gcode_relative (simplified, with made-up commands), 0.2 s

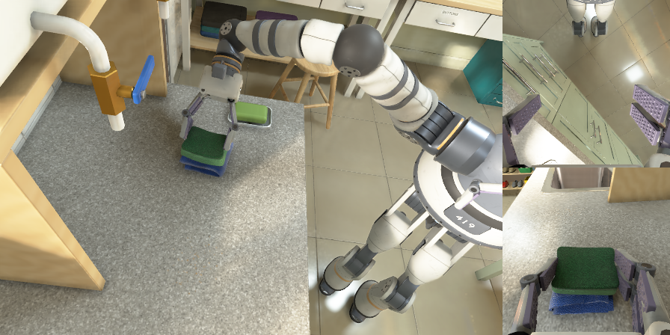R 421 -538 65, 74 40 -54, 49 -87 1, 80. L 280 -25 178, 0 0 -100, 0 100 0, 120. Camera 754 -221 613, -51 -30 -81, -65 74 14

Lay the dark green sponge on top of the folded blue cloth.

T1 G91 G1 X0.0 Y-0.2 Z-10.1 A0.0 B0.0 C0.0 S110.8
